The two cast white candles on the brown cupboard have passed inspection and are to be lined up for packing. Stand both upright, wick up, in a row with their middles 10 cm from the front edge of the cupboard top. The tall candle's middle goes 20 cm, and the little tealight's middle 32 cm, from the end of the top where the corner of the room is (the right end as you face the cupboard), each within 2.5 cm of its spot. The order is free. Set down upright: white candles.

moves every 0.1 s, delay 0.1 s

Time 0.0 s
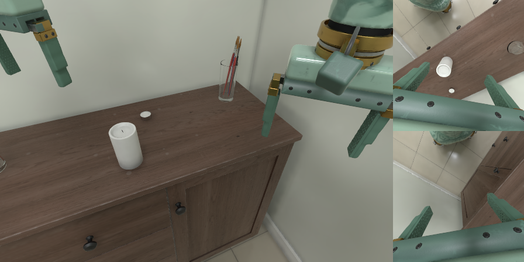C540 R540556308500600500407500536110e595508261 L433542335500600501407500537110e387494279

hold
L502504501501501499500
L504510504503502498500
R500499499 L506517508507504496500
R500499499 L509523511511506493500
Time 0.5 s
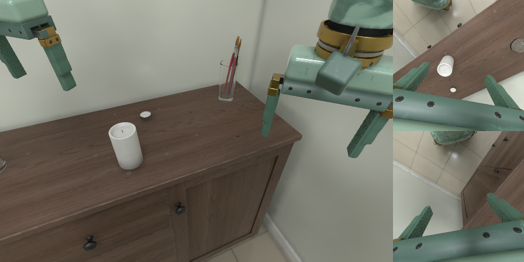C540 R540556308500600500407500536110e595508261 L434545337502600504408500539110e386496279

L511526512513507491500
L512526512513508491500
L513525512513508491500
L513526512514508491500
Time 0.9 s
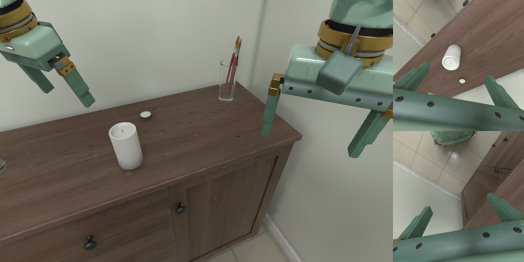C540 R540556308500600500407500536110e595508261 L439556342516596521413504550110e378510281

L512526512514508491500
L512525512513508491500
L512524512513508491500
L513525511514508491500e499569497
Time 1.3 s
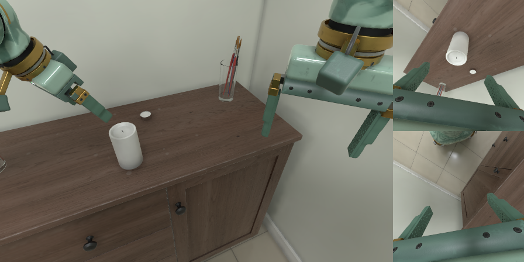C540 R540556308500600500407500536110e595508261 L444567347532587537421504561110e372533283

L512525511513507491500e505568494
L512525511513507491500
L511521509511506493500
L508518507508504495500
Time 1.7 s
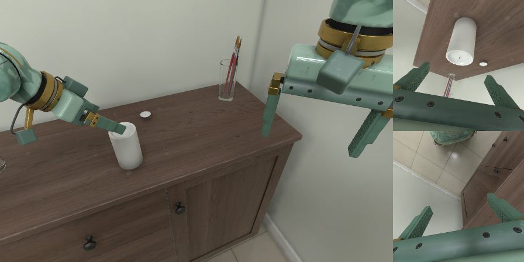C540 R540556308500600500407500536110e595508261 L449577352548574548428502570110e374562280

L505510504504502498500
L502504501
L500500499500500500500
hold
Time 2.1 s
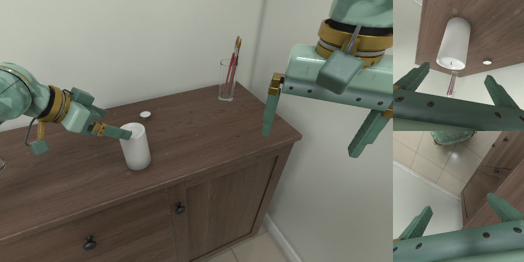C540 R540556308500600500407500536110e595508261 L451581354551570550430500572110e377572278

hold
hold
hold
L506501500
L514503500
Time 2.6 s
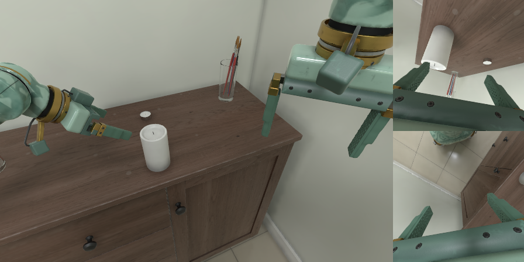C540 R540556308500600500407500536110e595508261 L451581354551570550430500572110e377572278

L524506500e508502513
L532509499
L535512500
L535516500
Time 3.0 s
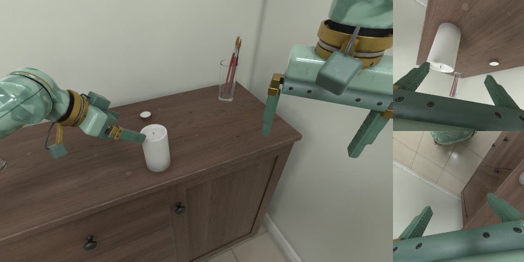C540 R540556308500600500407500536110e595508261 L460584354551570550430500571110e380573284

L529519501
L521520502
L513519502
L507518502
